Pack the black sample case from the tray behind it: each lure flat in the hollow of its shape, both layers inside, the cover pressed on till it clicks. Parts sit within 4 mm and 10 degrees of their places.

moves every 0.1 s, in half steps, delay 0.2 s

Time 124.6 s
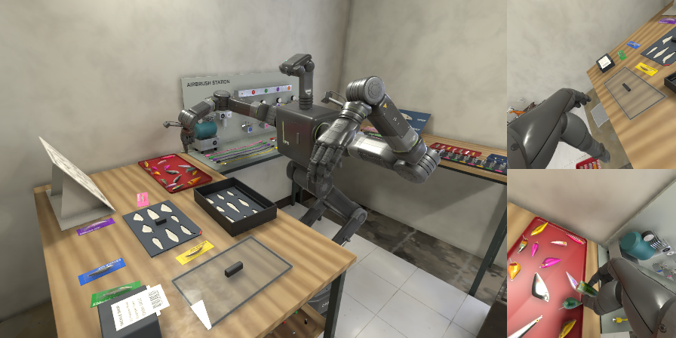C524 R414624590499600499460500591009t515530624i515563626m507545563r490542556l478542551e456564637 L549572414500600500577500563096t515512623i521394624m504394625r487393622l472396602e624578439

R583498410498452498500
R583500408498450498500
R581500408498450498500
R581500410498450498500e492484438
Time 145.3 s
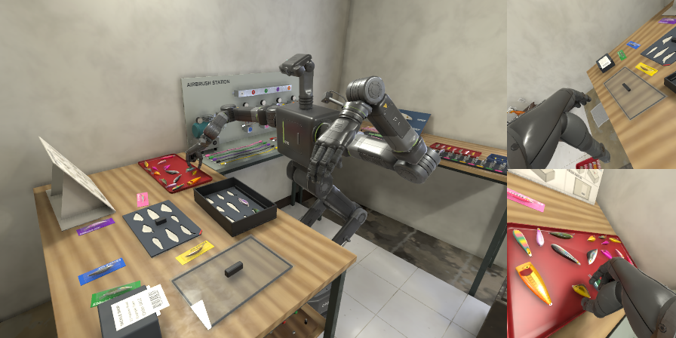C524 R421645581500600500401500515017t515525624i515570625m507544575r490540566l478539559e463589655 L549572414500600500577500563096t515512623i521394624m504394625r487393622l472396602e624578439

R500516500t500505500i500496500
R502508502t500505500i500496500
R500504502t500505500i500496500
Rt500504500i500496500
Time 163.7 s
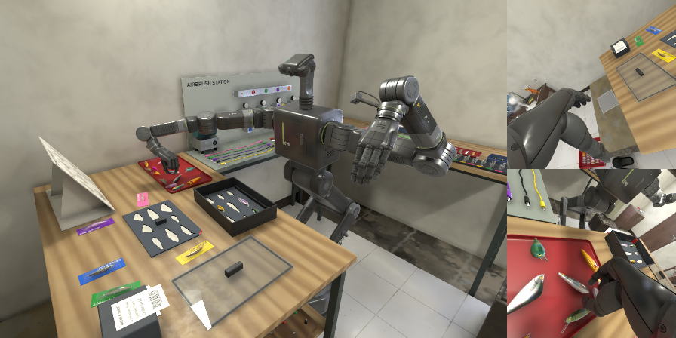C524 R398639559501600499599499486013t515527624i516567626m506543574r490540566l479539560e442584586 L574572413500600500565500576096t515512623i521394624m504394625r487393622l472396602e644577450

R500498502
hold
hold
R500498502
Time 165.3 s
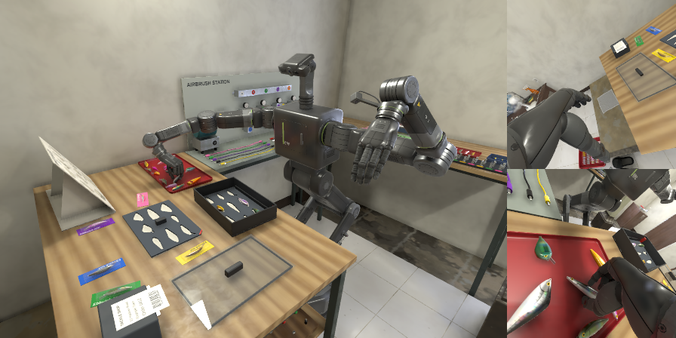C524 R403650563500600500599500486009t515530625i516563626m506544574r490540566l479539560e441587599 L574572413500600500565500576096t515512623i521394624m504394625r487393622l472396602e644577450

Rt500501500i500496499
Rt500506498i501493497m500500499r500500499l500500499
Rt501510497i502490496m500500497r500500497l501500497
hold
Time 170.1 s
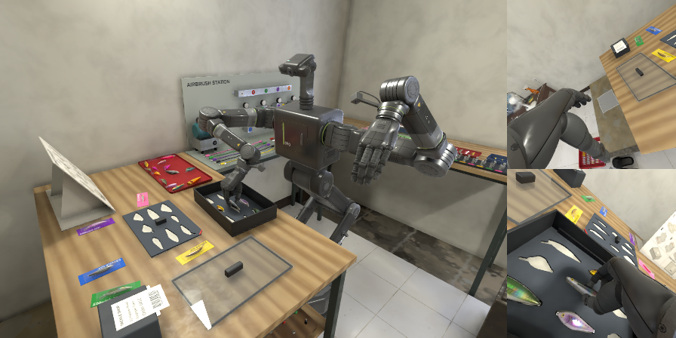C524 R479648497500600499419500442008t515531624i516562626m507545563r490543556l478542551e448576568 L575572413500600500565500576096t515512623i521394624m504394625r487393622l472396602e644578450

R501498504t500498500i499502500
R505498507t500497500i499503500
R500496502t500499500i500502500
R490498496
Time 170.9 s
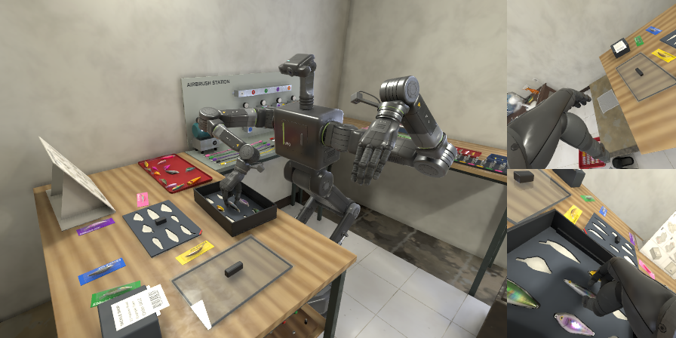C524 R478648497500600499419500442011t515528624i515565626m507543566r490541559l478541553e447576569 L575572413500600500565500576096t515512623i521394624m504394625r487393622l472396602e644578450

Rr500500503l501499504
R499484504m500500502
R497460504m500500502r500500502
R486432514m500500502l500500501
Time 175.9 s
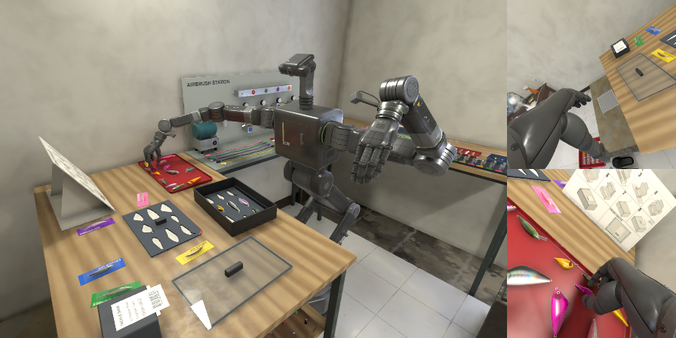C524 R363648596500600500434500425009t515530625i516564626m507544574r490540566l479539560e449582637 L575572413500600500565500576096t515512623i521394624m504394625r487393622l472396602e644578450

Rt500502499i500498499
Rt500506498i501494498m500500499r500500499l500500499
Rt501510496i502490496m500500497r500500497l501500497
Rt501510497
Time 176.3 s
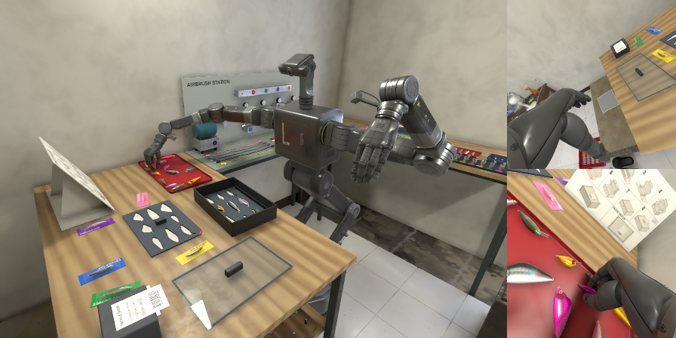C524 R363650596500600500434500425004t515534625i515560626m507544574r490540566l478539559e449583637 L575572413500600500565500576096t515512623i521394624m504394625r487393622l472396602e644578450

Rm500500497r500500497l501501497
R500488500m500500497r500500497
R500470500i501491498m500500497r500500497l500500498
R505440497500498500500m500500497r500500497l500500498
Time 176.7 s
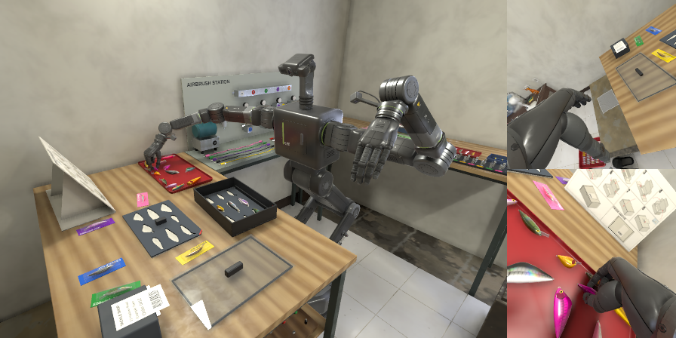C524 R363650596500600500434500425003t515534624i516559625m507544571r490540563l479540556e449583637 L574572413500600500565500576096t515512623i521394624m504394625r487393622l472396602e644578450

R512410490500492500500
R528394478500478500500i501491497m500500497r500501497l500501498
R548398463500460500500
R564420451500446498500m500500497l500501498
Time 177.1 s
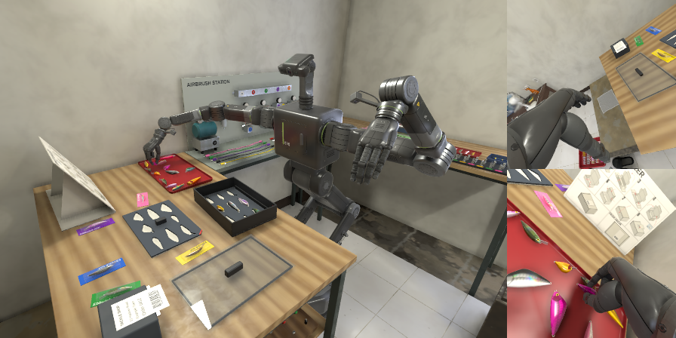C524 R365637595500600500437500423003t515534624i516559626m507544568r490540559l479540554e451578640 L574572413500600500565500576096t515512623i521394624m504394625r487393622l472396602e644578450

R576442439500438498500m500500497r499501498e504482503
R583466434500434498500e499486496
R585484434498430500500
R583494434498428498500m500501499r500502499
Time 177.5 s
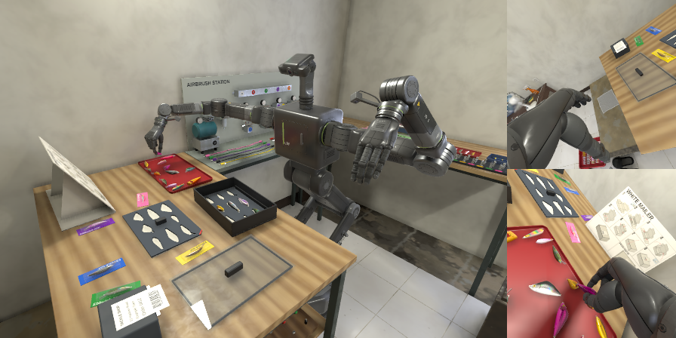C524 R378622585499600501469500405003t515534624i516559626m507544564r490542557l478541551e452575642 L575572413500600500565500576096t515512623i521394624m504394625r487393622l472396602e644577450

R581498436500428498500
R579500437500426498500
R576500441498426498500e480492458
R574500441498426498500
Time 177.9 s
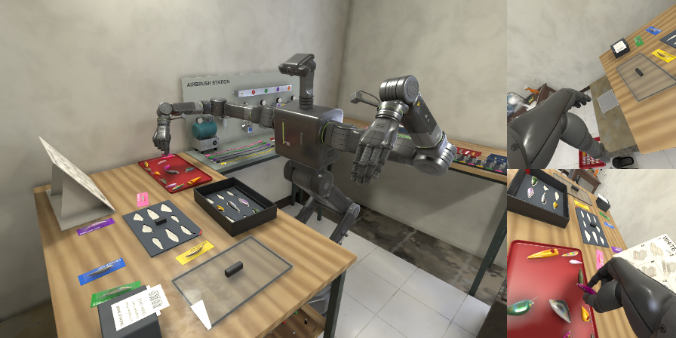C524 R394621572499600500517500401003t515534624i516559626m507545563r490543556l478541551e449575637 L575572413500600500565500576096t515512623i521394624m504394625r487393622l472396602e644577450

R572498442500428500500
R573498445500428500500
R573500445500426498500
R572500444500426498500e482496434
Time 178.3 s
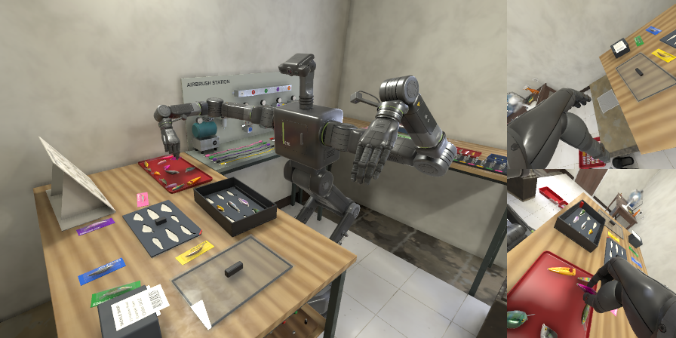C524 R409621561499600500563500422003t515534624i516559626m507545563r490543556l478541551e446574628 L575572413500600500565500576096t515512623i521394624m504394625r487393622l472396602e644577450

R574502443500426498500e485492431
R576502443500426500500e487492429
R576504443500428500500e489496425
R576508443500428500500e492500422
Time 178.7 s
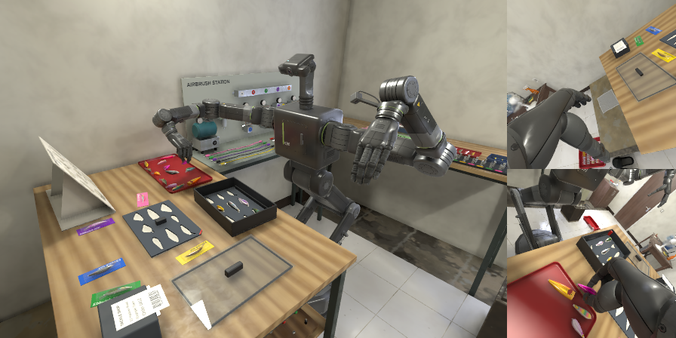C524 R425622548500600500595500470003t515534624i516559626m507545563r490543556l478541551e442573614 L574572413500600500565500576096t515512623i521394624m504394625r487393622l472396602e644578450

R578512441500430500500e496500420
R581516438500430498500e500504411
R583518436500432498500e505504406
R585524436500434500500e510506408
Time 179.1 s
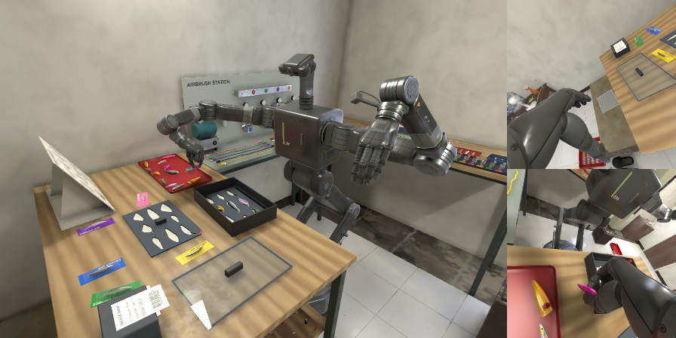C524 R439624537500600500599500513003t515534624i516559626m507545563r490543556l478541551e441573598 L575572413500600500565500576096t515512623i521394624m504394625r487393622l472396602e644577450

R587530435498440500500e515508403
R580530440498448500500e520510412
R569526450500460500500e520514422
R545516469500476500500e516508450
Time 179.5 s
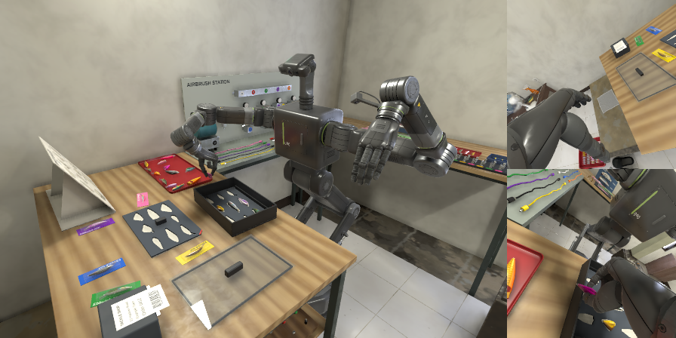C524 R456629523500600500584500554003t515534624i516559626m507545563r490543556l478541551e444574579 L575573413500600500565500576096t515512623i521394624m504394625r487393622l472396602e644578450

R522508487
R504500499
hold
hold
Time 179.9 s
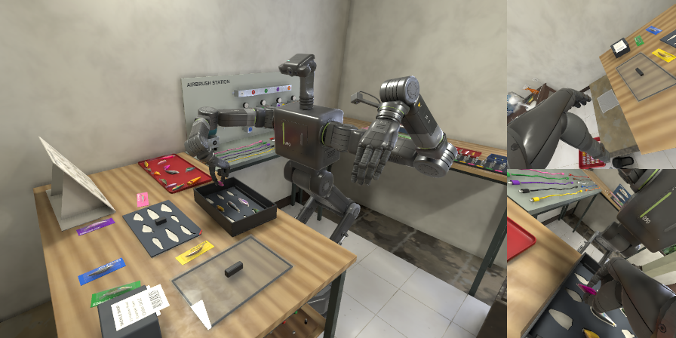C524 R464632517500600500575500566003t515534624i516559626m507545563r490543556l478541551e446575573 L575572413500600500565500576096t515512623i521394624m504394625r487393622l472396602e644577450

hold
hold
hold
R499498504
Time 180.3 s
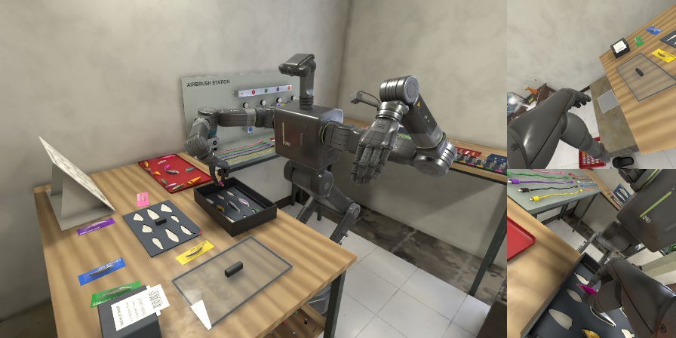C524 R463632517500600500575500566003t515534624i516559626m507545563r490543556l478541551e446576573 L575572413500600500565500576096t515512623i521394624m504394625r487393622l472396602e644577450

hold
hold
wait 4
R501522506500508500500
R501546508498516502500
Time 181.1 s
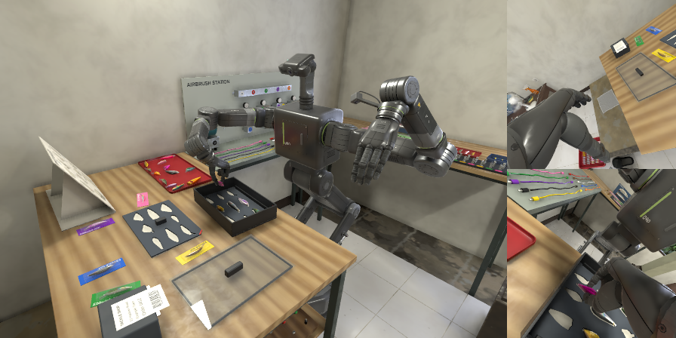C524 R463632517500600500575500566003t515534624i516559626m507545563r490543556l478541551e446576573 L575572413500600500565500576096t515512623i521394624m504394625r487393622l472396602e644577450

R501562508498516502500
R499558504498510500500
R502548502500504500500e501520496
R500532502t502507498i501493498
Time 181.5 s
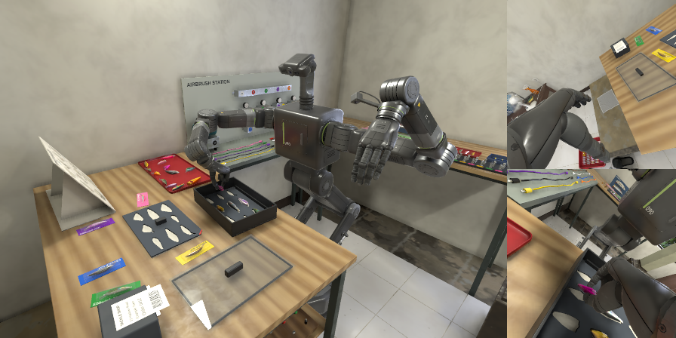C524 R464641518500600500580501559003t515534624i516559626m507545563r490543556l478541551e445582575 L575572413500600500565500576096t515512623i521394624m504394625r487393622l472396602e644577450

R500516500t500502499i500498499
R500508502t500499500i500501500
Rt500499500i500501500
Rt500498500i500502500
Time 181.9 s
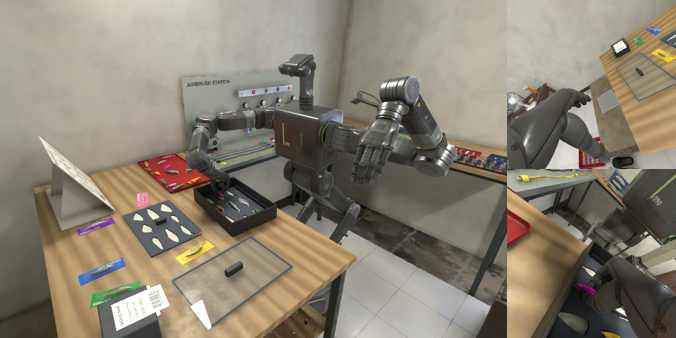C524 R463648518499600500581501559005t515533624i516560626m507545563r490543556l478541551e445583574 L575572413500600500565500576096t515512623i521394624m504394625r487393622l472396602e644578450

R503498505t500498500i500502500
R505498507t500497500i499504500
R500496502i499503500m500498503r500498504l500499502
R492496497i500501500m500499504r500499503l500498505
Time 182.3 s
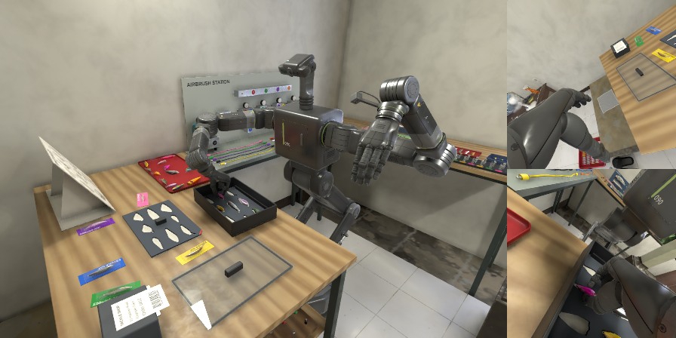C524 R464648518499600500581501559009t515530625i515563626m507545563r490543556l478541551e445583575 L575572413500600500565500576096t515512623i521394624m504394625r487393622l472396602e644578450

R493498495m499499507r500498507l500499504
R496500499r500499504
Rm500500503r500500504l501500502
Rm500500502r500500502
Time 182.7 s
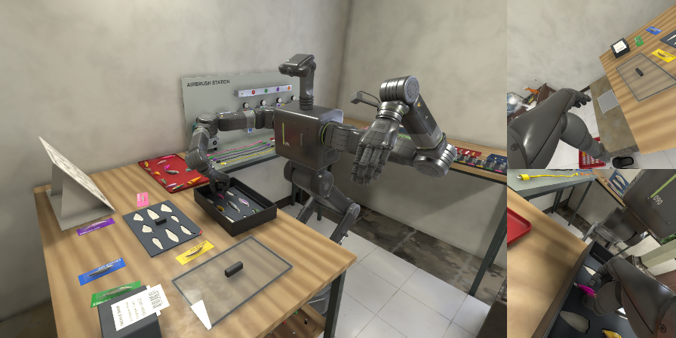C524 R463648518500600500581501558010t515529625i515565626m506543568r490541561l478540555e445584574 L575572413500600500565500576096t515512623i521394624m504394625r487393622l472396602e644578450

Rm500500502r500500502l500500502
R500484502m500500502r500500502l500500502
R500460502m500500502r500500502
R488430510m500500502r500499501e496462512
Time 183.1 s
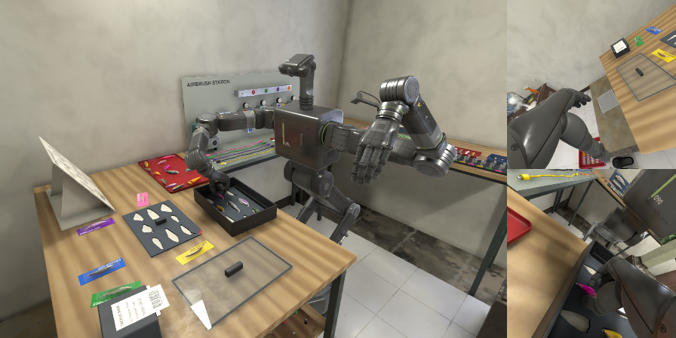C524 R463647518500600500581501559010t515529625i515564626m506543572r490541565l478540558e445583574 L575572413500600500565500576096t515512623i521394624m504394625r487393622l472396602e644578450

R470406524m500500502l501500501e494448525
R443410544500504500500t500495500i499505500e489454543
R418434560502512500500e487472557
R404468572504528501500e485490567
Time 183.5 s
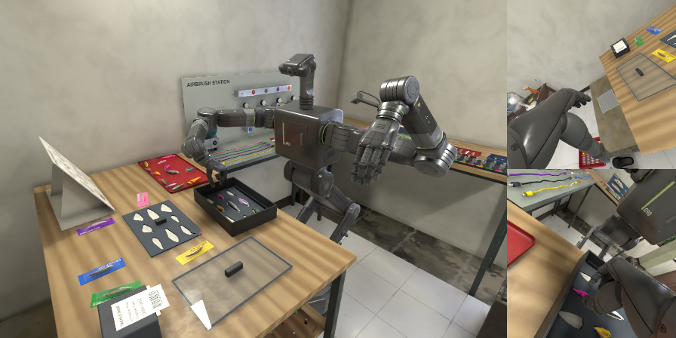C524 R457631522499600499581501558011t515528625i515565626m506543574r490540566l479539559e444575579 L575572413500600500565500576096t515512623i521394624m504394625r487393622l472396602e644577450

R402488572504548501500t500499500i500501500e487498571
R408498569506562503500e490502573
R413500563506570503500e492502564
R420498556508572501500e499502561
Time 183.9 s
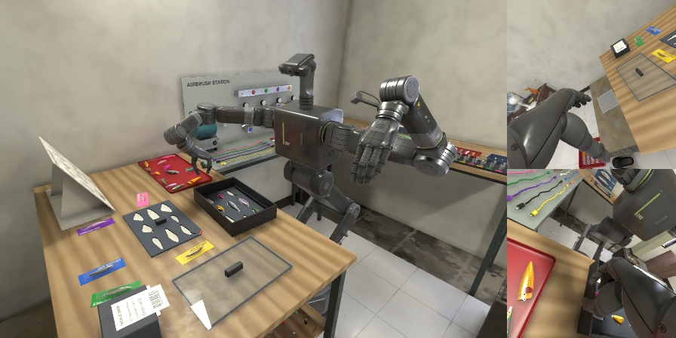C524 R438628535499600502595500532017t515525625i515569626m506543574r490540566l479540559e441574594 L574572413500600500565500576096t515512623i521394624m504394625r487393622l472396602e644577450

R425498555508574501500e499506557
R427498553508576501500e500504553
R429500552506576499500e502504551
R429500552507576497500e503502545
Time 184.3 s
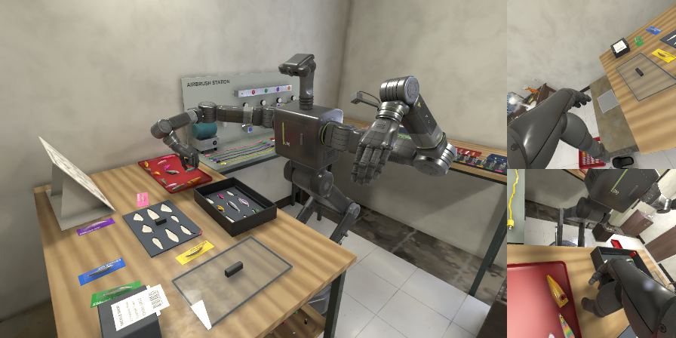C524 R423628546501600508598500482017t515525625i515569626m506543574r490540566l479540559e441575605 L575572413500600500565500576096t515512623i521394624m504394625r487393622l472396602e644577450

R431500550507576497500
R431498550507576497500
R431498550505576497500
R431498550505576495500
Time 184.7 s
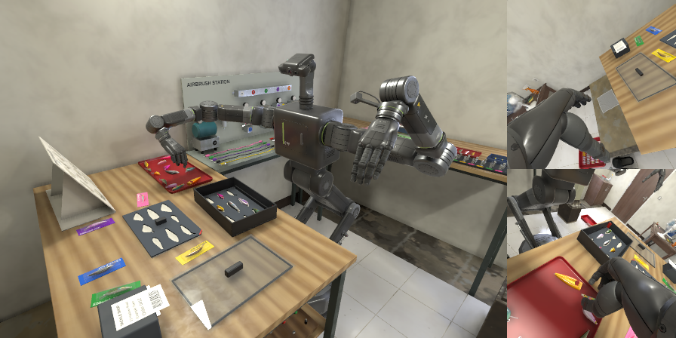C524 R408628558510599510571500429017t515525625i515569626m506543574r490540566l479540559e442576614 L575572413500600500565500576096t515512623i521394624m504394625r487393622l472396602e644577450

R431500550503576494500
R431504552503576494500e507498535
R429508554503574494500
R427512555501576494500
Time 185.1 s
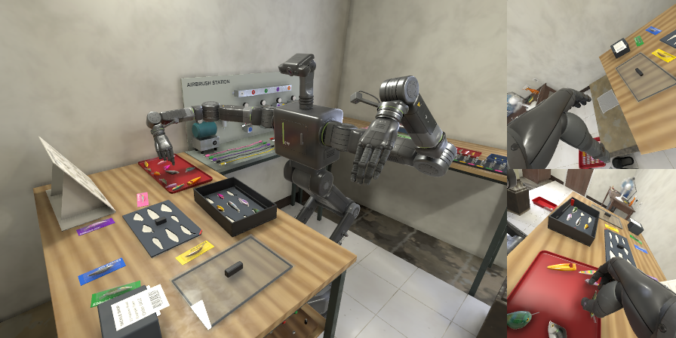C524 R396628566518598506532500405017t515525625i515569626m506543574r490540566l479540559e443577621 L574572413500600500565500576096t515512623i521394624m504394625r487393622l472396602e644577450

R427522555501574494500
R424532557499572494500
R424540557499568496500
R428544556499560496500
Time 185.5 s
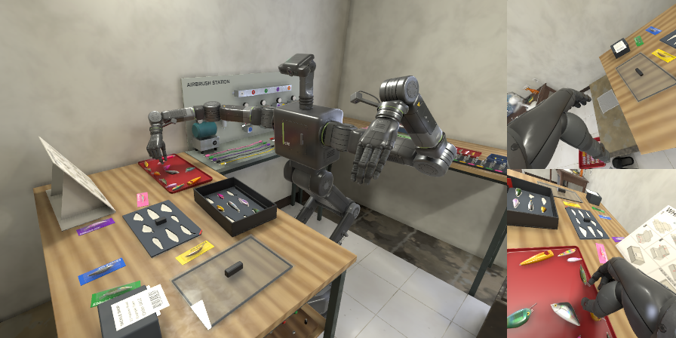C524 R381632577523597495481500402017t515525625i515569626m506543574r490540566l479540559e444580625 L575572413500600500565500576096t515512623i521394624m504394625r487393622l472396602e644577450

R438542547498548498500
R457532530500530500500
R479518515500514500500
hold
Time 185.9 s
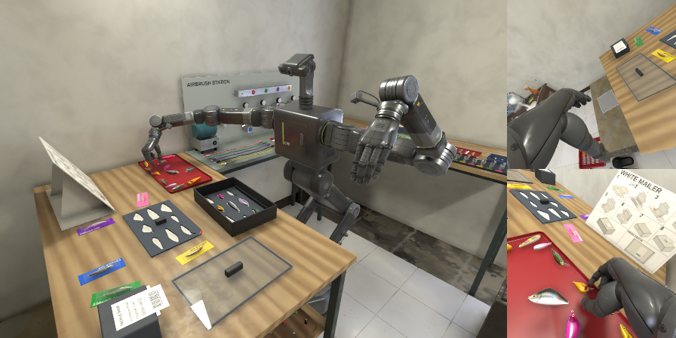C524 R368641587522596486448500415017t515525625i515569626m506543574r490540566l479540559e444585622 L574572413500600500565500576096t515512623i521394624m504394625r487393622l472396602e644578450

hold
hold
hold
hold
hold
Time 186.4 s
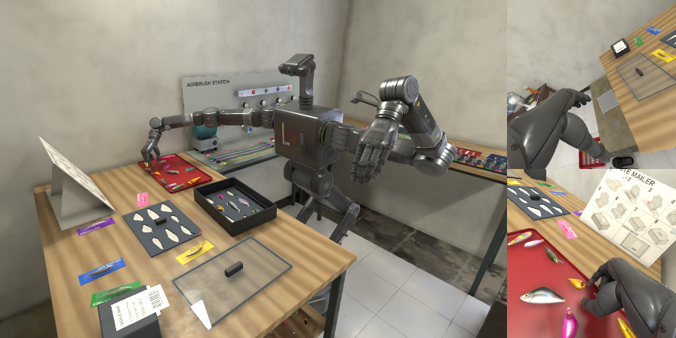C524 R368641587522596486448500415017t515525625i515569626m506543574r490540566l479540559e443586621 L574572413500600500565500576096t515512623i521394624m504394625r487393622l472396602e644577450

hold
R508500487507498509500
R516504474513496520500
R524508465518494529500
R524514463519494533500
R521522469512494524500
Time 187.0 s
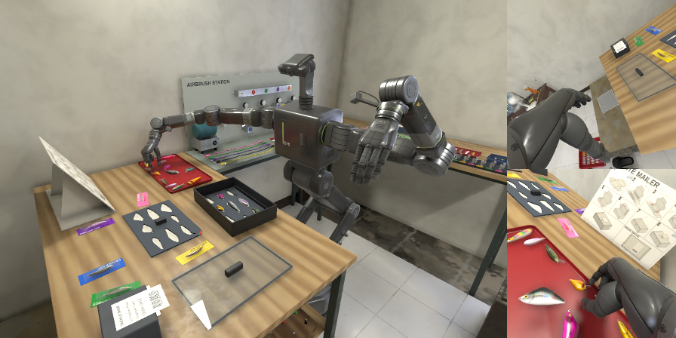C524 R370642584514599492449501414017t515525625i515569626m506543574r490540566l479540559e446582631 L574572413500600500565500576096t515512623i521394624m504394625r487393622l472396602e644577450

R513530480506496513500
R506530491
R500524498t500503500i500496500
R500514500t500506500i500494500
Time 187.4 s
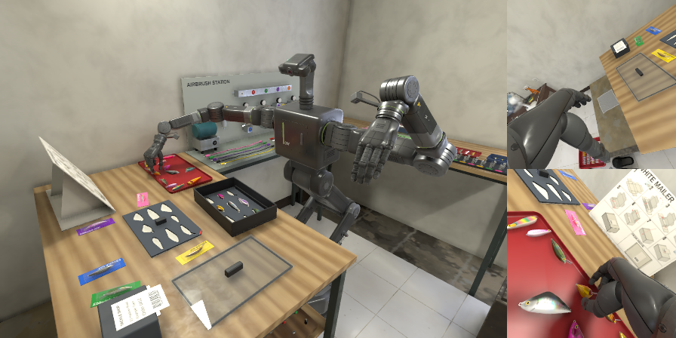C524 R372647579500600501452501412017t515525625i515569626m506543574r490540566l479540559e448582635 L575572413500600500565500576096t515512623i521394624m504394625r487393622l472396602e644578450

R500506500t500506500i500494500
Rt500505500i500493500
Rt500502499i500496499
Rt501506498i502492497m500500498r500500498l500500499
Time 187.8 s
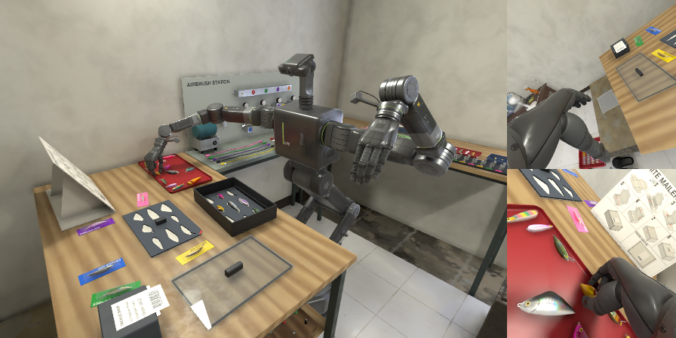C524 R372650579500600500452500412010t515529625i515564626m506543574r490540566l479540559e448583635 L575572413500600500565500576096t515512623i521394624m504394625r487393622l472396602e644577450

Rt501509497i502490496m500500497r500500497l500500497
Ri501492497m500500497r500500497
Rt501510498i501492498m500500497r500500497l501500497
R502498500m500500497r500500497
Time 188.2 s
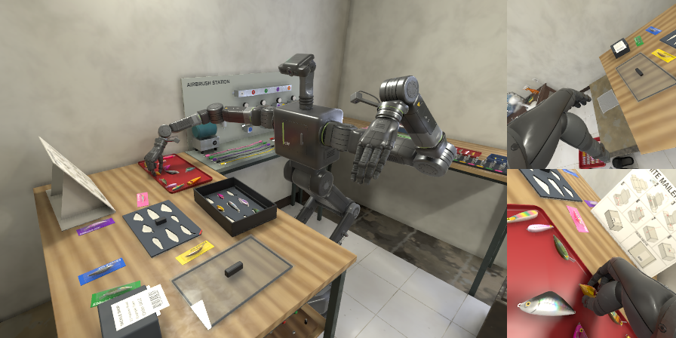C524 R372650579500600500452500412009t515529624i516562625m507543572r490540564l479540557e448583635 L575572413500600500565500576096t515512623i521394624m504394625r487393622l472396602e644577450

R502484500m500500497r500500497l501501498
R502464500i501491498m500500497r500500497l500500498
R509430491500492502500
R523404481500482502500t501506498i501493498m500500497r500501498l500500498
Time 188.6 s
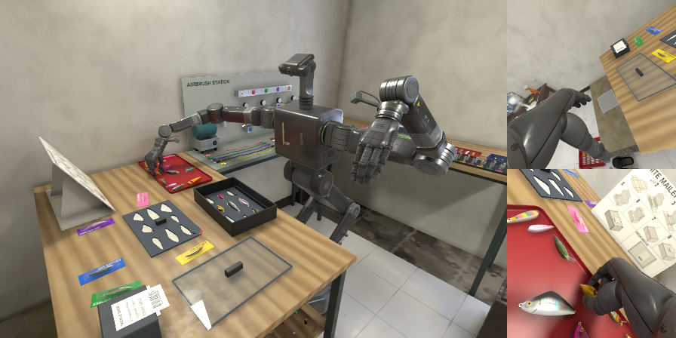C524 R373649579500600501452501412009t515530624i516563626m507544568r490540560l479540555e448582636 L574572413500600500565500576096t515512623i521394624m504394625r487393622l472396602e644578450

R547402461500470500500t501504499i501495499m500501498l500501499e505466509
R567420446500462498500m500501500r499502500l500501500e502470502
R582444430500456498500t501505499i500496499r499501501l500500501e500482498
R589464425500452500500i500495499m500500502r500501502e497490493
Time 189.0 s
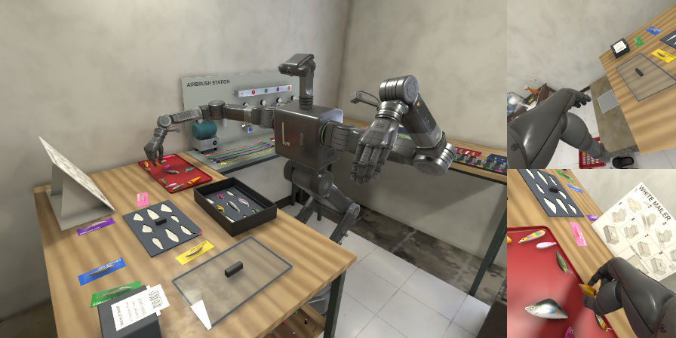C524 R381630572500600500468500405010t515529624i516563626m507544565r490541558l479541553e450576638 L575572413500600500565500576096t515512623i521394624m504394625r487393622l472396602e644578450

R593482424500446500500t501507498i501494498r500500501e491494482
R593492424500444500500i501493498e490496476
R591496423500442498500t501508498i501492498m500500499r500500499e485500465
R590498427500442498500t501507499i501493498m500500498r500501498l500501499e483496457
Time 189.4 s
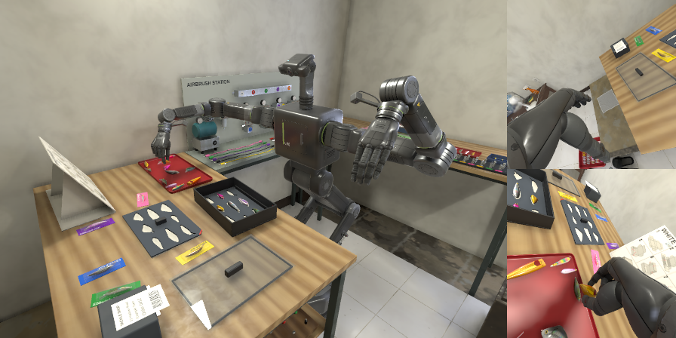C524 R396625558499600501499501400009t515529624i516563626m507544567r490541560l478540554e448575635 L575572413500600500565500576096t515512623i521394624m504394625r487393622l472396602e644578450

R590500427500438498500t500506499i500494498e481500451
R588498427498438498500t500504499i500495499m499500500r499500500l501500500e482496445
R586502429500438498500m500500501r500499501l501499501e480498432
R584498428500438500500t501505499m500500502r500499502e482496424
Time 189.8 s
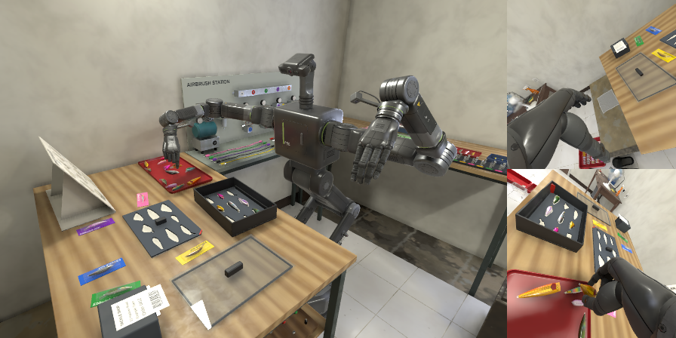C524 R417625542499600501544501410010t515529624i515563625m507544565r490542558l478541553e445575626 L575573413500600500565500576096t515512623i521394624m504394625r487393622l472396602e644578450

R586500431500436500500l500500501e484500419
R586498431500436498500e488500411
R586498431500438498500e492502408
R586500431500438498500e497502400
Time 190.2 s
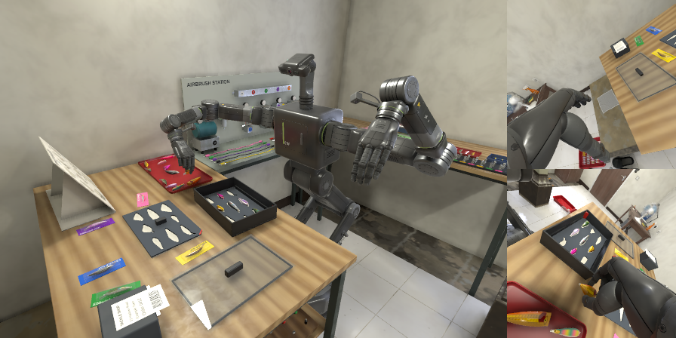C524 R431625529499600500575501434010t515529624i515563626m507544567r490541560l478540554e442574610 L575572413500600500565500576096t515512623i521394624m504394625r487393622l472396602e644577450

R586500431498438498500e504500397
R586502431498438500500e511498390
R588504429500438500500
R588506429500440500500
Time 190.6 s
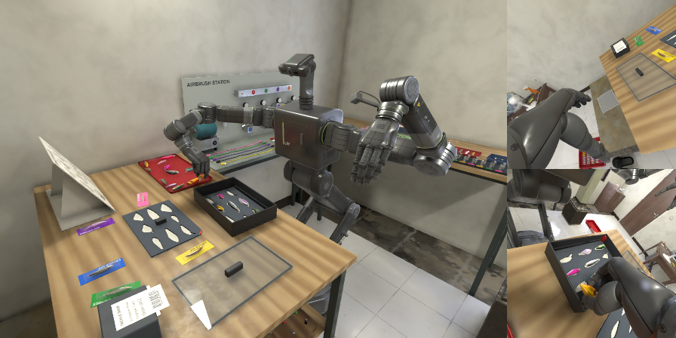C524 R448626514500600500596500471010t515529624i515563626m507544567r490541560l478540554e442574589 L575572413500600500565500576096t515512623i521394624m504394625r487393622l472396602e644577450

R590508427500442500500
R590510427500444500500e551504381
R592512428500448500500e561506380
R595514426500450500500e576506380
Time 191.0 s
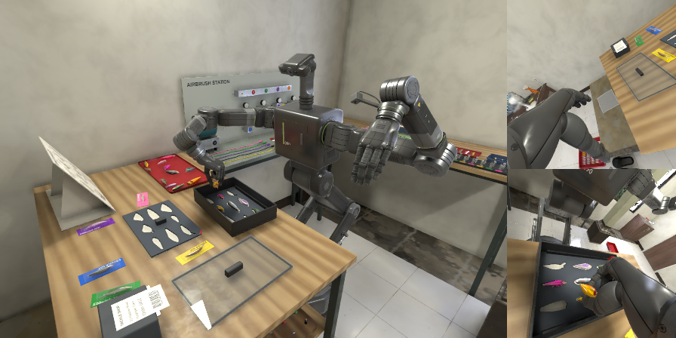C524 R468628497500600500599500517010t515529624i515563626m507544567r490541560l478540554e449576565 L575573413500600500565500576096t515512623i521394624m504394625r487393622l472396602e644577450

R595516424498454500500e587512384
R593516426498458500500e600512390
R579516437498466500500
R562512453500476502500
